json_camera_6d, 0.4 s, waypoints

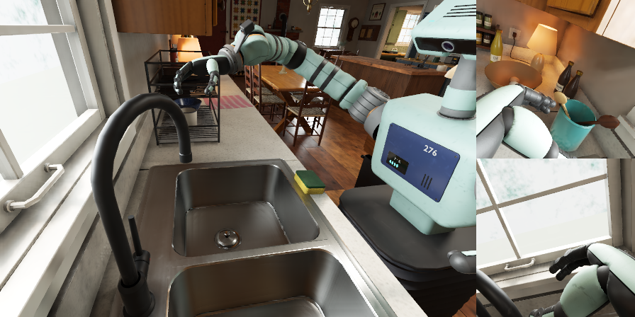R -93 -147 477, -18 85 -49, -98 -12 14, 50, tips 13 8 105, 20 70 105, 6 70 105. L 162 96 110, -89 44 8, -21 -59 78, 81, tips 13 10 103, 18 -89 104, 3 -89 105. Camera 1355, 4 -87 -50
{"right": {"position": [-0.093, -0.147, 0.477], "rotation": [-0.062, -0.508, -0.859, -0.982, -0.125, 0.144], "gripper": 0.050, "thumb": [0.013, 0.008, 0.105], "index": [0.020, 0.070, 0.105], "middle": [0.006, 0.070, 0.105]}, "left": {"position": [0.162, 0.096, 0.110], "rotation": [-0.393, -0.681, -0.618, -0.213, -0.586, 0.782], "gripper": 0.081, "thumb": [0.013, 0.010, 0.103], "index": [0.018, -0.089, 0.104], "middle": [0.003, -0.089, 0.105]}}

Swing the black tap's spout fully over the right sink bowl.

{"done": true}
